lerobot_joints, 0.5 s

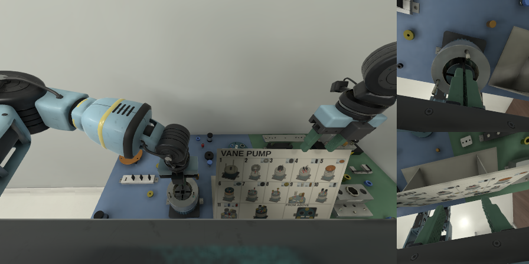R joints 109 71 -86 125 102 -100 56, 333 -324 319, 0 0 -100, 1 -100 0, 59. L joints 104 22 -111 121 -95 70 -81, 311 56 153, 0 -1 -100, 1 -100 1, 2. Torso joints 516. Base. Head 0 46. Camera 94 0 622, 70 0 -72, 0 -100 0
{"right_j1.pos": 109.2, "right_j2.pos": 70.9, "right_j3.pos": -85.6, "right_j4.pos": 125.5, "right_j5.pos": 102.1, "right_j6.pos": -100.1, "right_j7.pos": 55.5, "right_grip.pos": 54, "left_j1.pos": 104.3, "left_j2.pos": 21.8, "left_j3.pos": -111.0, "left_j4.pos": 120.7, "left_j5.pos": -94.5, "left_j6.pos": 70.4, "left_j7.pos": -80.6, "left_grip.pos": 2, "t1.pos": 516.1, "forward.pos": 0.0, "left.pos": 0.0, "turn_left.pos": 0.0, "pan.pos": 0.0, "tilt.pos": 45.9}

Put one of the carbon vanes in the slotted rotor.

{"right_j1.pos": 109.2, "right_j2.pos": 70.9, "right_j3.pos": -85.6, "right_j4.pos": 125.5, "right_j5.pos": 102.1, "right_j6.pos": -100.1, "right_j7.pos": 55.5, "right_grip.pos": 54, "left_j1.pos": 102.8, "left_j2.pos": 21.4, "left_j3.pos": -112.0, "left_j4.pos": 120.1, "left_j5.pos": -96.4, "left_j6.pos": 69.7, "left_j7.pos": -80.2, "left_grip.pos": 0, "t1.pos": 516.1, "forward.pos": 0.0, "left.pos": -0.2, "turn_left.pos": 0.0, "pan.pos": 0.0, "tilt.pos": 45.8}
